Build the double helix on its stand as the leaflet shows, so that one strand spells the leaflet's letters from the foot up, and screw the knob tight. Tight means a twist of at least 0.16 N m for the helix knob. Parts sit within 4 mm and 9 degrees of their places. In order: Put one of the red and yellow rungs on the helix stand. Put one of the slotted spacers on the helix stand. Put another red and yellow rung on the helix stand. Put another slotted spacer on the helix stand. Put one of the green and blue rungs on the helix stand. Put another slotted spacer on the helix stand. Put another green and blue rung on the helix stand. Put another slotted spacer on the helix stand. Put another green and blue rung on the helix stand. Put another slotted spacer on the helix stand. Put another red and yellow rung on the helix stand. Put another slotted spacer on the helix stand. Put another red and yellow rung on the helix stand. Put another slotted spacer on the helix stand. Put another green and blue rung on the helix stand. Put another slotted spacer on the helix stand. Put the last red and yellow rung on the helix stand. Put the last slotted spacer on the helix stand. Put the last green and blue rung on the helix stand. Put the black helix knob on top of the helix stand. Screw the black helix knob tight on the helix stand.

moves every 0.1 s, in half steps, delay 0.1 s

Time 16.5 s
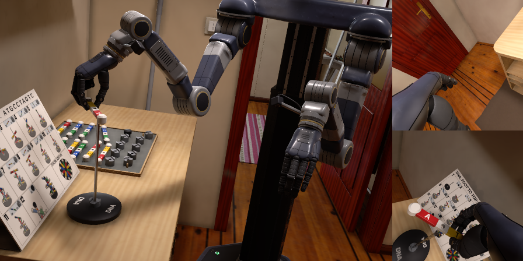C521 R444588518499600499411499455010t515533624i525559625m506559625r490543556l478541551e510592564 L574614489500600500541500591096t515512623i521394624m504394625r487393622l472396602e624615554

R510508506
R506510502
R504508501
R503508503
R502508501
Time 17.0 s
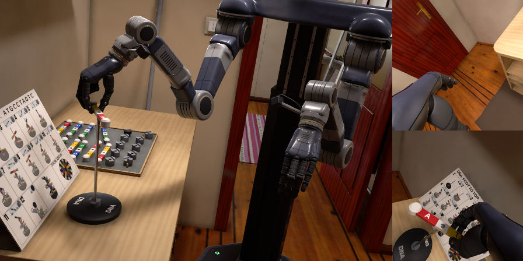C521 R446591518499600497411497455010t516533624i525559625m506558625r490543556l478541551e513595565 L574614489500600500541500591096t515512623i521394624m504394625r487393622l472396602e624615554

R500510500
R503510503
R505508504
R502502501
R497498500
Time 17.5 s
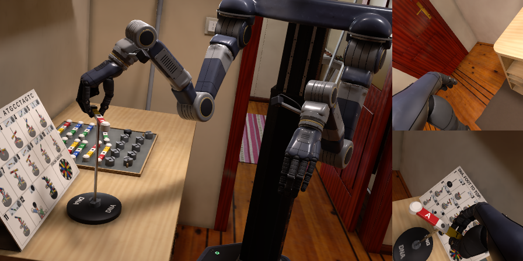C521 R446593519499600497411497455010t516533624i525559625m506558625r490543556l478541551e514596567 L574614489500600500541500591096t515512623i521394624m504394625r487393622l472396602e624615554

R500498503
R506498505
R505500504
R501500498
hold
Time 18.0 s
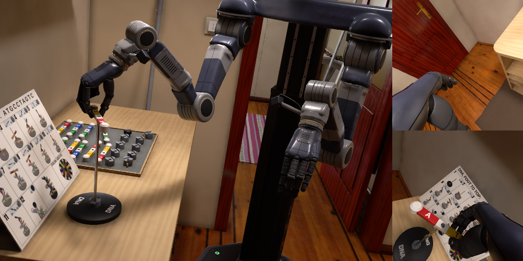C521 R446594519498600497411497455010t517533624i525559625m506558625r490543556l478541551e514597567 L574614489500600500541500591096t515512623i521394624m504394625r487393622l472396602e624615554

hold
R502498501
hold
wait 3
R504498501
hold
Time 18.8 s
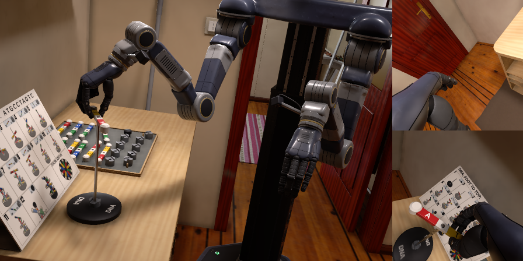C521 R446594519499600497411497455010t517533624i525559625m506558625r490543556l478541551e514597567 L574614489500600500541500591096t515512623i521394624m504394625r487393622l472396602e624615554

hold
R504518501498506499500t502524490i496487495
R506540502498514499500
R509560502500520500500
R509572502500524503500
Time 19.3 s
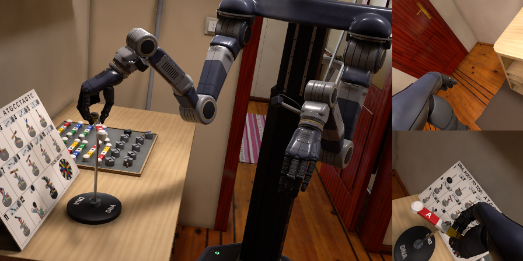C521 R446598519499600497409498459010t516533624i523559625m506558625r490543556l478541551e516599569 L574614489500600500541500591096t515512623i521394624m504394625r487393622l472396602e624615554

R510578503499526502500
R510580503500526500500
R509580502500526500500
R509580502500528500500
R512578502500528500500
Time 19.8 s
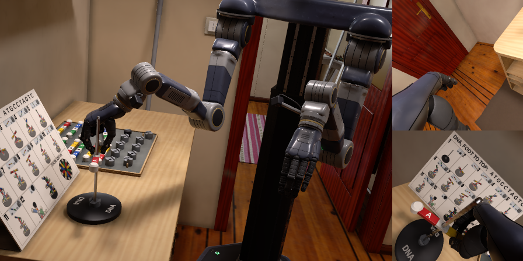C521 R449623519498600497401497486010t516533624i522559625m506558625r490543556l478541551e524606576 L574614489500600500541500591096t515512623i521394624m504394625r487393622l472396602e624615554

R512578502499526502500t501524491i499487496
R510576501499526502500
R507572501500526500500
R507560501500520500500
R507546501500516500500
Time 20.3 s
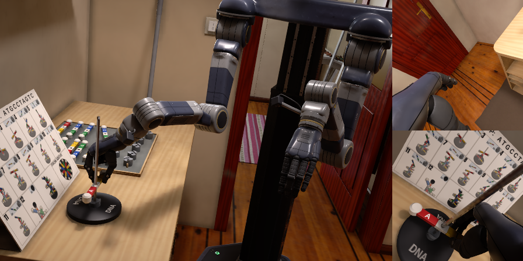C521 R451644519497600498401497511010t515533624i523559626m506558625r490543556l478541551e527609579 L574614489500600500541500591096t515512623i521394624m504394625r487393622l472396602e624615554

R507536501500510500500
R504528501500506500500
R502520501
R502514501
R502508501
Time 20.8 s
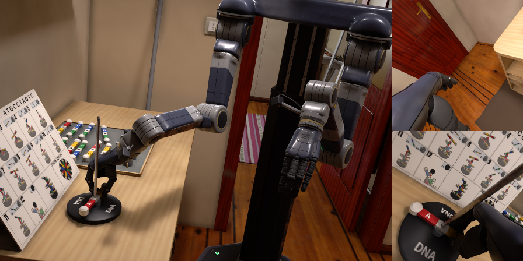C521 R452653519497600498402497518010t515533624i523559626m506558625r490543556l478541551e528609579 L574614489500600500541500591096t515512623i521394624m504394625r487393622l472396602e624615554

Rt501518493i499490496m500492496
Rt500506498i500497499m500497499
Rt500499500i500501500m500501500
Rt500498500i499502500m499502500
Rt500497500i499503500m500503500
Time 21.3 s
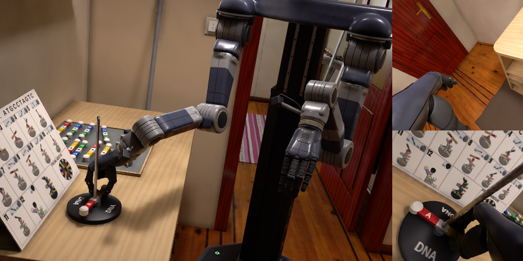C521 R452654519497600498402497518013t516532624i524560626m506560625r490543556l478541551e527609579 L574614489500600500541500591096t515512623i521394624m504394625r487393622l472396602e624615554

Rt500496500i500504500m500504500
Rt500493500i500508500m500507500r500498504l500500503
Rt500496500i501506500r500499504l500499503
Rr500498507l501498506
Rm500502500r500500504
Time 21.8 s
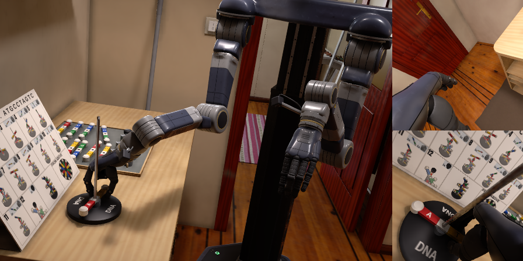C521 R452654519497600498402497518027t515526624i523568626m506566625r490542559l478541553e528609579 L574614489500600500541500591096t515512623i521394624m504394625r487393622l472396602e624615554

Rr500500504l500500503
Rr500500502l500500502
Rr500500502
hold
Rr500500501l501500501
R502496501r500499501
R502482507
R503466518r500499501
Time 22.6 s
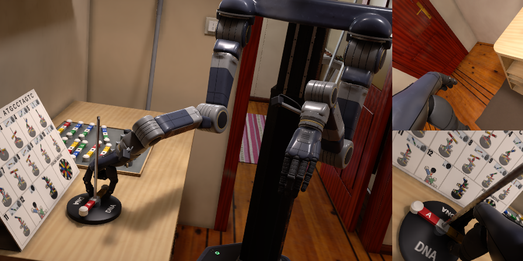C521 R452654519497600498402497518028t515525624i524569626m506568625r490541565l479539559e528609579 L574614489500600500541500591096t515512623i521394624m504394625r487393622l472396602e624615554

R505458541500502500500
R504456564499510502500
R503470581494528501500
R504484589492546501500
R505490588492556504500
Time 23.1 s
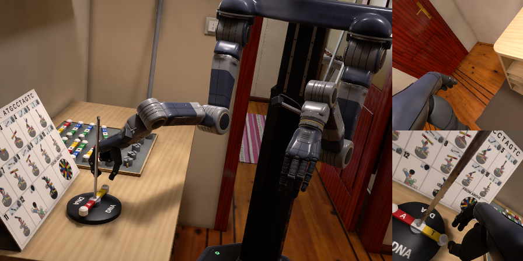C521 R452644532496600496404497528028t515525624i524569626m506568625r490540566l479539559e531612586 L574614489500600500541500591096t515512623i521394624m504394625r487393622l472396602e624615554

R505492582491560505500t500499500m500501500
R504492576491560505500
R504492576492560506500t500498500i500502499m500502500
R504494576494562508500
R504492576495562509500t500498500i500502500m500502500
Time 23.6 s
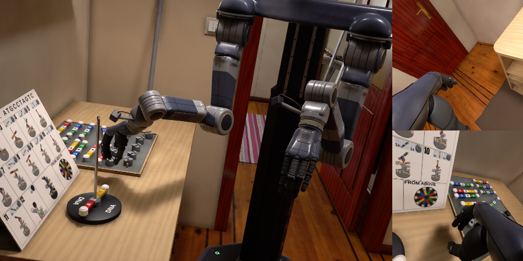C521 R453642555488599491434499575030t515525624i524569626m506569625r490540566l479539559e533614591 L574614489500600500541500591096t515512623i521394624m504394625r487393622l472396602e624615554

R504492576495560509500m500501500
R504492576496558507500t500498500i500502500m500501500
R504492576498558509500i500501500m500501500
R504492573498560512500t500498500i500502500m500502500e497496485
R504492573499560510500
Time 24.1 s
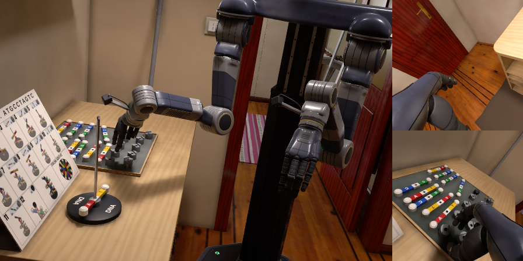C521 R454640574476597496480499598034t515522624i524571625m506571625r490540566l479539559e533614591 L574614489500600500541500591096t515512623i521394624m504394625r487393622l472396602e624615554

R505492572502558510500t500498500i500502500m500502500
R504492573502560510500e487490478
R502494575502558510500e490484463
R502502582504546508500e497484463
R503510583503534505500e500488472
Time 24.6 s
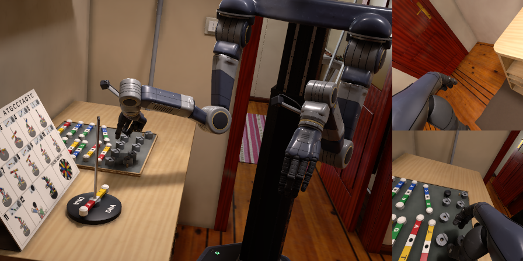C521 R454638598469594515543500590039t515520624i524574625m506574625r490540566l479539559e530612585 L574614489500600500541500591096t515512623i521394624m504394625r487393622l472396602e624615554

R505516569502518504500e502496491
R504518545
R502510523
R501502508
hold
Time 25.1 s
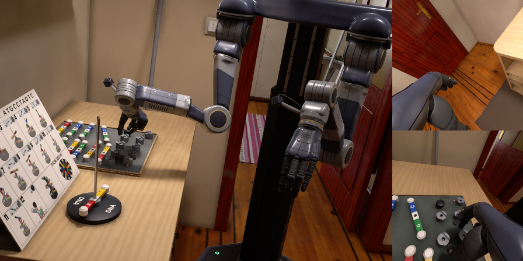C521 R455642613469593521557500583039t515520624i524574625m506574625r490540566l479539559e531611583 L574614489500600500541500591096t515512623i521394624m504394625r487393622l472396602e624615554

hold
R493514505
R487530510
R485540511
R487544510
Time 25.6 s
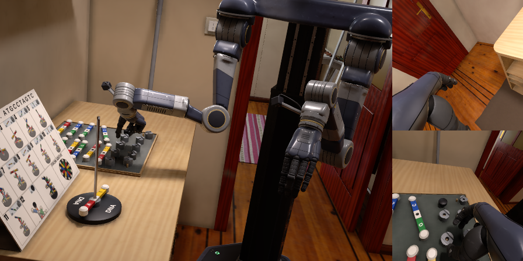C521 R453646615469593521556500583039t515520624i524574625m506574625r490540566l479539559e530611583 L574614489500600500541500591096t515512623i521394624m504394625r487393622l472396602e624615554

R491540508
R497532503500500500500
R502524501
R502518501
hold
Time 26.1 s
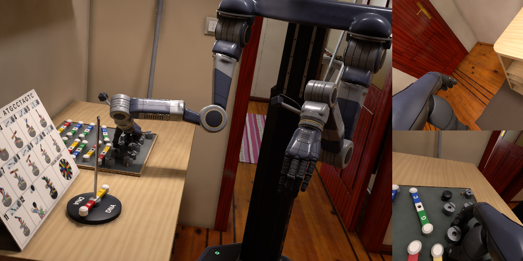C521 R451656616469593521556500583039t515520624i524574625m506574625r490540566l479539559e529611584 L574614489500600500541500591096t515512623i521394624m504394625r487393622l472396602e624615554

R502502501
Rt500504500i500496500m500496500
Ri500495500m500495500
Rt500504500i500495500
Rt500504500i500495500m500495500
Ri500495500m500495500
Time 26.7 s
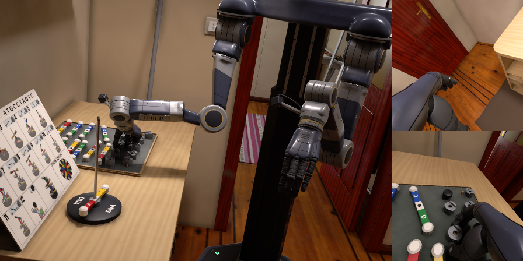C521 R451657616469593521556500583031t515524624i524569625m506570625r490540566l479539559e529611584 L574614489500600500541500591096t515512623i521394624m504394625r487393622l472396602e624615554

Rt500503500i500495500m500495500
Rt500498500i499500500m500495500
Rt500504499i499498499m500498499
Rt501510498i499495498m500497498r500500497l500500498
Rt501513497i499494498m500496497
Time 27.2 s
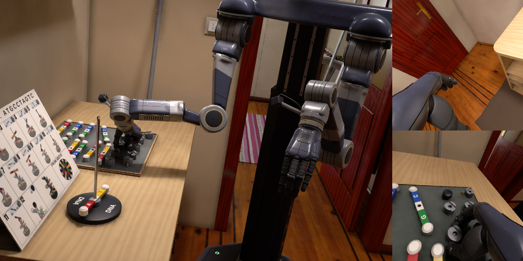C521 R451657616469593521556500583027t515524624i523567626m506565626r490540566l479539559e529611584 L574614489500600500541500591096t515512623i521394624m504394625r487393622l472396602e624615554

Rt501510498i500495499m500497499l501500497
R502494501m500496499r500500497
R502476501l501501498
R503454497t500510498i499494499r500500497l500500498
R503430481500494500500r500500497l500500498
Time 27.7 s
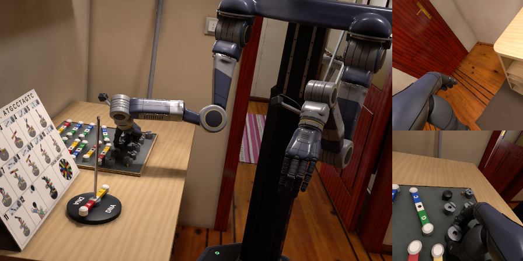C521 R451655616469593521556500583025t515526624i524566625m506565625r490540562l479540556e529611584 L574614489500600500541500591096t515512623i521394624m504394625r487393622l472396602e624615554

R502414463500484500500l500500498
R502418442500466500500t501511497m500495498r500501497l500501498
R502428429500448500500t501513497i499493498m500494498l500501498
R504438430500440500500l500501498
R501442433500438500500r500501499
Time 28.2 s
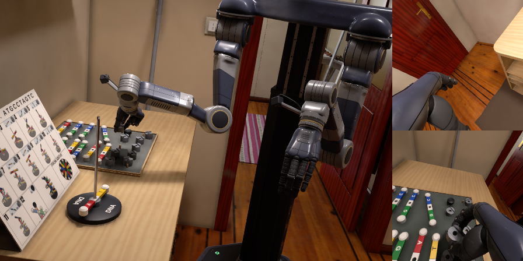C521 R450636605466593514539500592025t515526624i524566626m506565625r490540558l478540553e533611583 L574614489500600500541500591096t515512623i521394624m504394625r487393622l472396602e624615554

R500444435500438500500l500501499
R501444433500438500500
R501444433500438500500t502513497r500501499
R501444433499438502500
R498442433499438502500
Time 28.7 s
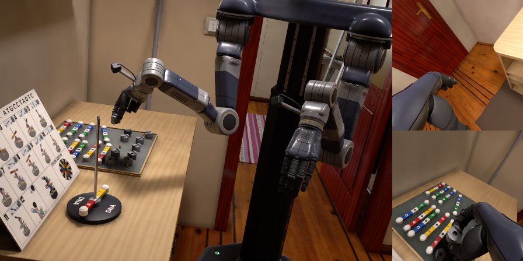C521 R450618583464593491474500597024t515526624i524566625m507565625r490542557l478542551e537613587 L574614489500600500541500591096t515512623i521394624m504394625r487393622l472396602e624615554

R498442433500438500500
R498444433500438500500
R498444433500436500500
R498444433500436500500
R498442433499438502500t501512497i499494498m499496498r499501499e479472451
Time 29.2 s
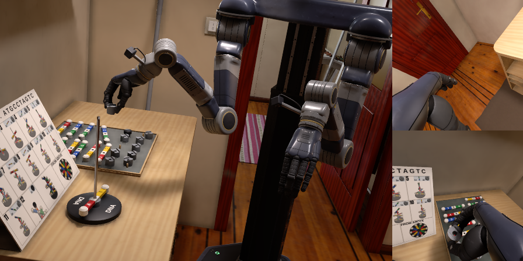C521 R450604565475593473428500569024t515526624i524566625m507565625r490542556l478542551e534611581 L574614489500600500541500591096t515512623i521394624m504394625r487393622l472396602e624615554

R497444432499438502500t501510498i499495499m499496499
R496446429500438500500t501512497i499494498
R499452421500438500500t501513496i499493498m500495498
R499460411499442502500t501513497
R500476403497460500500t500512497
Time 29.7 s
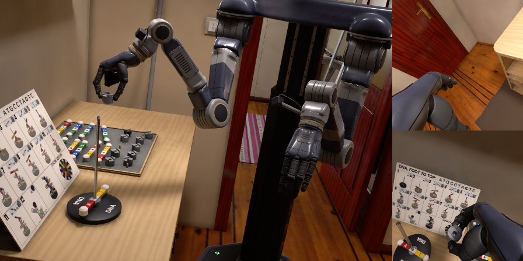C521 R450588541497593463400500509024t515526624i524566625m506565625r489543556l478542551e525601567 L574614489500600500541500591096t515512623i521394624m504394625r487393622l472396602e624615554

R500490403498480499500t500513497
R503500422500492500500
R504506449t501513497
R502506476t501511498i499494499m500496499
Rt501509498i500495499m500497499
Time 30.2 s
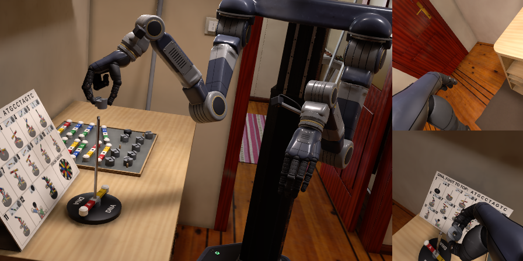C521 R449585520505593464401500488024t515526624i524566625m506565625r489543556l478542551e523594561 L574614489500600500541500591096t515512623i521394624m504394625r487393622l472396602e624615554

hold
hold
R503500490502500501500i499495499
R505500478504500501500
R504500477504500501500
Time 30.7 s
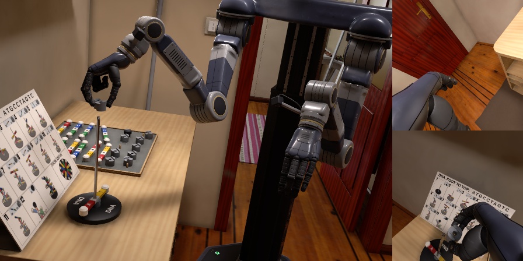C521 R449586518504593463401500489025t515526624i524566625m506565625r489543556l478542551e523594560 L574614489500600500541500591096t515512623i521394624m504394625r487393622l472396602e624615554

R503502481504500501500
R502506488
R502510494
R503514500
R502516501
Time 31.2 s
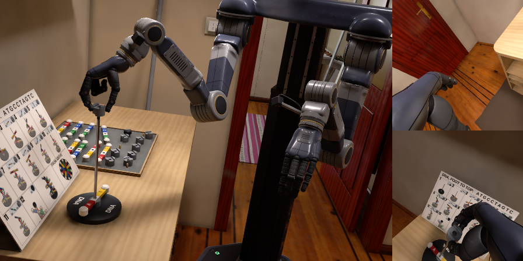C521 R450587512504594467401500489025t515526624i524566626m506565625r489543556l478542551e524593560 L574614489500600500541500591096t515512623i521394624m504394625r487393622l472396602e624615554

R502514501
R502514501
R500524503500494500500
R500538503500486500500
R499554502500478500500
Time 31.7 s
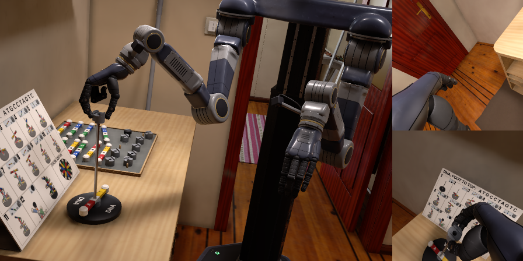C521 R450593512505594467401500487025t515526624i524566626m506565625r489543556l478542551e525596562 L574614489500600500541500591096t515512623i521394624m504394625r487393622l472396602e624615554

R499568502500472500500
R499576502498470499500
R499578502497468500500
R499578502499468502500
R499580502500470500500t501511497i499493498m500496498
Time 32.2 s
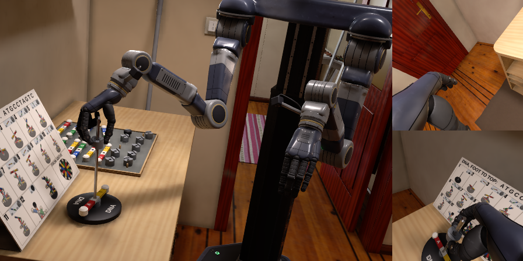C521 R449612512513594469408500461025t515526624i524566626m506565625r489543556l478542551e525604571 L574614489500600500541500591096t515512623i521394624m504394625r487393622l472396602e624615554

R499580502500470500500t501512497m500495498
R500578500500468500500t501513497i499492498
R500574500499470502500
R500570500499472502500
R500560500500476500500
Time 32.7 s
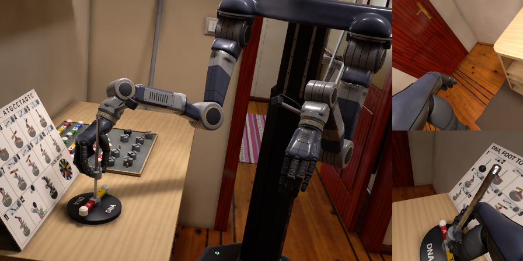C521 R449635512522594474424500435024t515527624i524566625m506565625r489543556l478542551e523607578 L574614489500600500541500591096t515512623i521394624m504394625r487393622l472396602e624615554

R500546500500482500500
R502536501499488502500
R502528501499494502500t501511497i499494498m500496499
R502520501500498500500t501508498m500497499
R502514501
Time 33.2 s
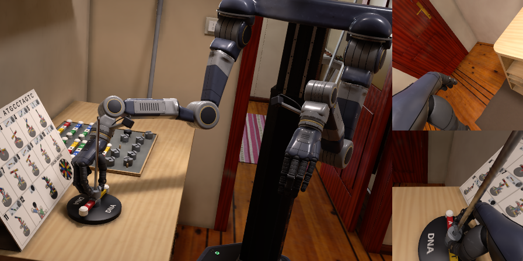C521 R449648512526594478435500424024t515527624i524566625m506565625r489543556l478542551e520607579 L574614489500600500541500591096t515512623i521394624m504394625r487393622l472396602e624615554

R502508501i499495499
Rt501507499i499496500m500498500
Rt500502500i500499500m500499500
Rt500499500i500501500m500501500
Rt500498500i500502500m500502500
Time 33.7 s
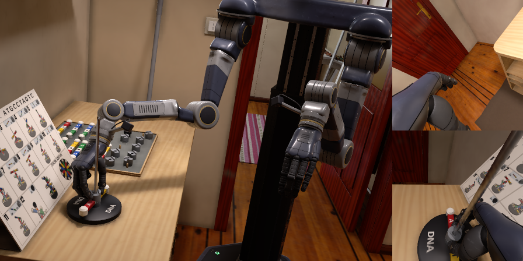C521 R449650512526594478435500424025t515525624i524567626m506565625r489543556l478542551e519607579 L574614489500600500541500591096t515512623i521394624m504394625r487393622l472396602e624615554

Rt500497500i500503500m500504500
Rt500496500i500504500m500505500
Rt500492500i500506500m500508500r500498504l501498503
Rt500492500i500505500r500499503l500499503
Rt500493500r501498507l501498506
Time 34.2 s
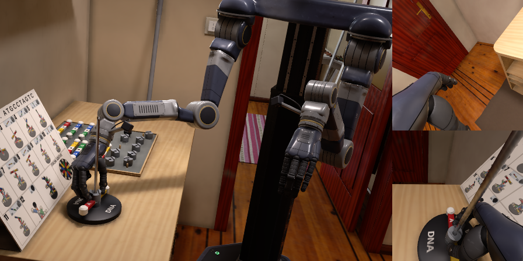C521 R449650512526594478435500424038t515520624i524572626m506573625r490542557l478541552e520607579 L574614489500600500541500591096t515512623i521394624m504394625r487393622l472396602e624615554

Rt500499500i499502500r500499504l500499503
Rt500502500
Rr500500502l500500502
Rr500500502
hold
Rr500500502l501500502
R500496503r500500502
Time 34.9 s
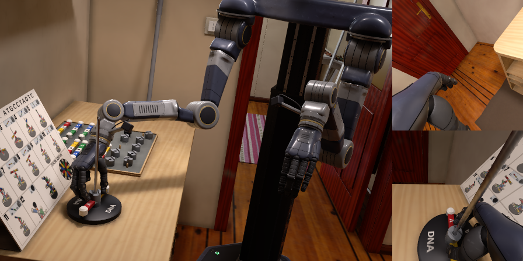C521 R449650512526594478435500424042t515518624i523575626m506575625r490540564l478539558e520607579 L574614489500600500541500591096t515512623i521394624m504394625r487393622l472396602e624615554

R491484511
R480468517e487490487
R474446525
R471422528
R476400522
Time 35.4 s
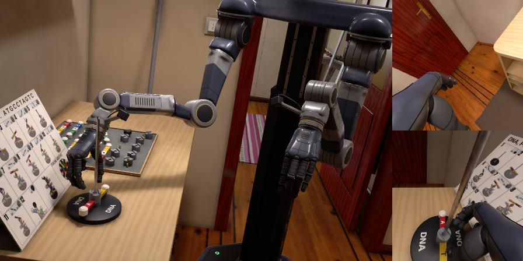C521 R444641516526594478435500424042t515518624i523575626m506575625r490540566l479539560e517606578 L574614489500600500541500591096t515512623i521394624m504394625r487393622l472396602e624615554

R487382513i500499500
R492376509t500501500
R494376508t500500501
R494376508500502500500t500504500i500497500m500498500
R495376509502506501500t500502500i500499500
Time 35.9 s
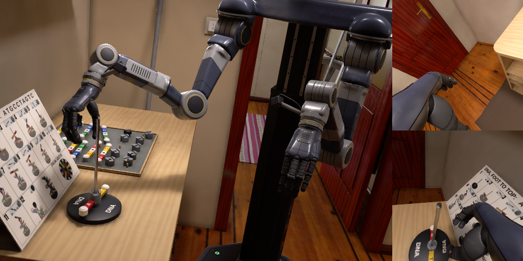C521 R440609519525594478435500424041t515518625i523574626m506575625r490540566l479539560e509598572 L574614489500600500541500591096t515512623i521394624m504394625r487393622l472396602e624615554

R498378512503512503500t500505499i500497499
R502388523505516504500t499500500i500499500m500501500e476452469
R508434559506518505500m500499500
R507488594506520505500t500499500i500501500m500500501
R487526609506522505500t500504500i500498500m500497500r500500499l500500499
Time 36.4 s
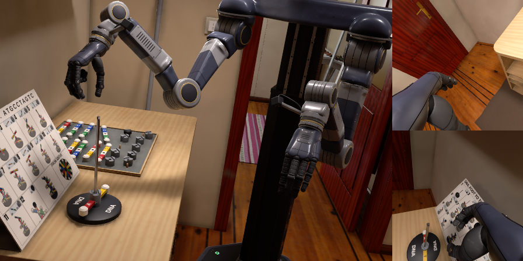C521 R440583526519596478426500433037t515521624i523572625m506574625r490540566l479539560e502588565 L574614489500600500541500591096t515512623i521394624m504394625r487393622l472396602e624615554

R467544608507522504500t500502500i500499500r500500501l500499500
R458550606507520504500t500504500i500497500m500498499r500500499
R460550604507520504500t500499500i501500500r500500501l500500501
R460548604507522504500t500499500m500499500
R460548604507522504500t500499500i501500500m500501500
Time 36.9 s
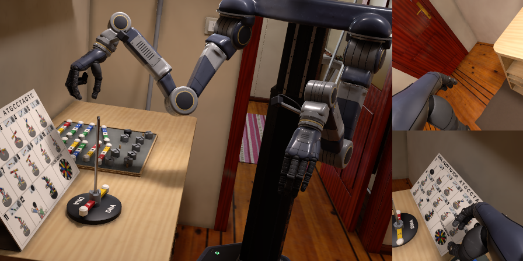C521 R431594556511598481414500450031t515524624i523570625m506571625r490540566l479539560e502597576 L574614489500600500541500591096t515512623i521394624m504394625r487393622l472396602e624615554

R461548603507522504500t500505499i499497499m500499500r500500499l501500499
R461548603507522504500t500502500i499498500m500498500r500500499l501500500
R460548604509522505500t500504500i499498500m500498500l500500499
R458546603509522505500t500499501m500498501r500500501
R459546602509522502500t500503500i500499500m500499500r500500501
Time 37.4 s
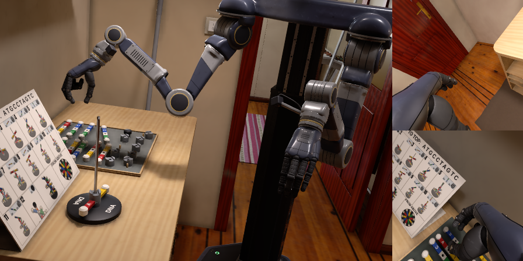C521 R418610588504599487404500471027t515526624i523568625m506569625r490540566l479539559e501602587 L574614489500600500541500591096t515512623i521394624m504394625r487393622l472396602e624615554

R459546602509522502500t500499500m500498500
R460548604509520502500m500499500l501500501
R460548604509520502500t500501500
R459546602509522502500t500505499i500498499m500498499r500500499l501500500
R458544600509522502500t500501500i500499500m500498500e472486524
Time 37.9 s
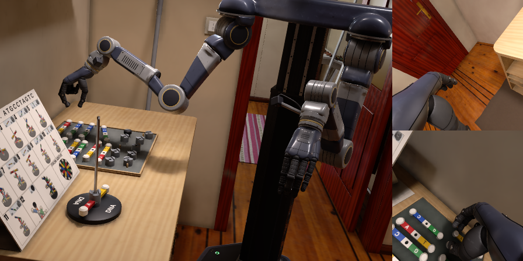C521 R406624617502600494400501491026t515527624i523567625m506568625r490540567l479539560e496602595 L574614489500600500541500591096t515512623i521394624m504394625r487393622l472396602e624615554

R458546600507520504500t500503500i500498500l500500499e468482528
R458546600506516502500t500499501l500500501
R462546596506510502500t500503500i500499500m500499500l499500500
R465544585503506503500t500499500m501500500l500500501
R475536565m500501500
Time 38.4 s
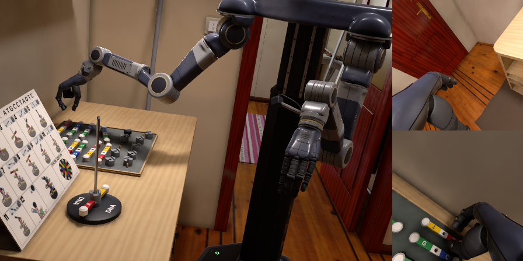C521 R395636643501600499400501505021t515529624i523565625m506566625r490540566l479539560e486596606 L574614489500600500541500591096t515512623i521394624m504394625r487393622l472396602e624615554

R484524541t500498500m500501500r500500501
R492510519
hold
R503498500502500501500
R503498500
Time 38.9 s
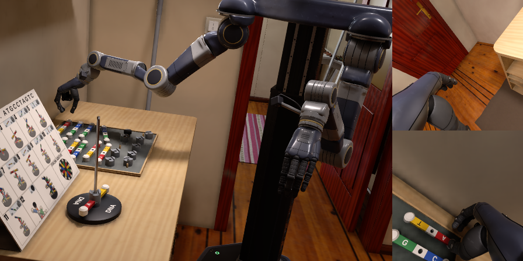C521 R391642653500600500400500507023t515528624i523565625m506566625r490540566l479539560e482593613 L574614489500600500541500591096t515512623i521394624m504394625r487393622l472396602e624615554

R502500501
R501514498
R500530497
R501540496
R501542496
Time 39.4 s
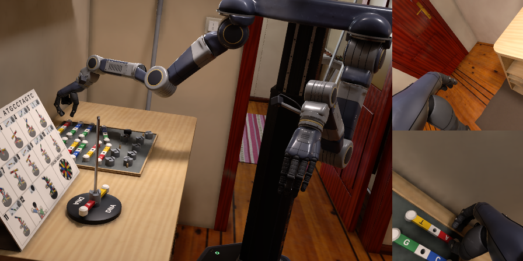C521 R390647652500600500400500507023t515528624i523565625m506566625r490540566l479539560e483593614 L574614489500600500541500591096t515512623i521394624m504394625r487393622l472396602e624615554

R501538498
R503530500
R503522500
R503516500
R502508501
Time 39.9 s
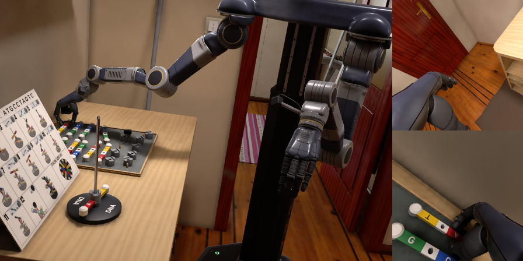C521 R390657652500600500400500507023t515528624i523565625m506566625r490540566l479539560e483594616 L574614489500600500541500591096t515512623i521394624m504394625r487393622l472396602e624615554

R502500501
hold
Rt500504500i500497500m500496500
Rt500505500i500496500m500495500
Rm500495500
Rt500504500i500496500m500495500
